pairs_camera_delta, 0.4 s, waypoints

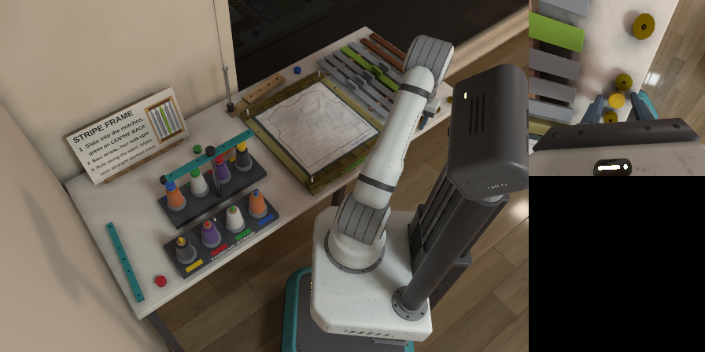R 526 -188 1556, 3 58 82, 85 42 -33, 50. Base. Camera 1998, -4 -57 -82

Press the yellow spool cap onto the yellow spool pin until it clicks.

position x=+0 y=-1 z=-1 rotation rx=+0.1 ry=+0.0 rz=+0.0 grip=-50 | base forward=+0 left=+0 turn_left=+0.0
